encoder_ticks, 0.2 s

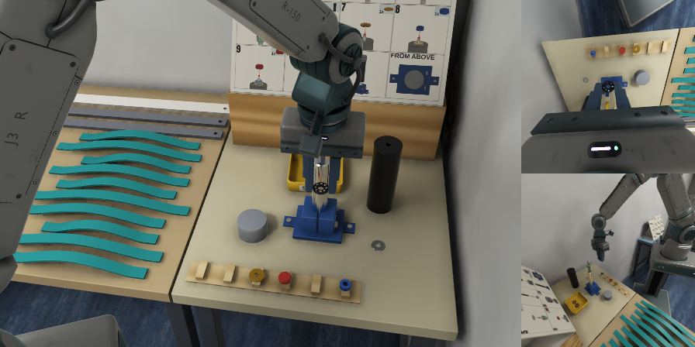R joints 66 32 6 104 -4 44 -34, 297 -444 209, 0 0 -100, 41 91 0, 23. Torso joints 542. Base. Camera -243 -248 762, 72 -14 -68, -24 -97 -5
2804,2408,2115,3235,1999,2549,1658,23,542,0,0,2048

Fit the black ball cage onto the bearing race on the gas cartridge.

2770,2413,2118,3137,2002,2643,1687,0,542,0,0,2048
